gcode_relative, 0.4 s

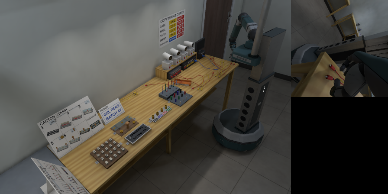R 365 -222 47, 5 46 -89, -99 11 1, 15, tips 17 26 106, 17 69 108, 6 44 74. Base. Camera -896 1890 1243, 67 -45 -59, -59 -80 -6

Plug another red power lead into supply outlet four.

G91 G1 X1.5 Y3.6 Z-39.1 A0.0 B0.0 C0.4 S15.7
